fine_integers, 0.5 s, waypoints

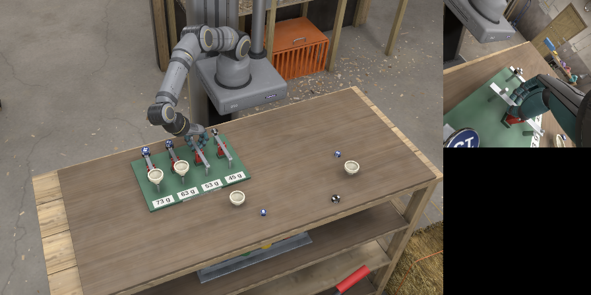R 403 -275 79, 0 0 -100, -6 100 0, 11, tips 12 27 105, 20 51 105, 5 51 105. Base. Camera 1426 -585 1160, -65 25 -72, 37 93 -1
40323,-27463,7938,913,-31382,28,1087,1206,2733,10451,1982,5062,10544,527,5096,10521,0,0,0

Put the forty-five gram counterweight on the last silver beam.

43480,-24216,10950,-1355,-31347,10,2295,1299,2122,10400,1950,5722,10543,528,5754,10526,1,-6,0
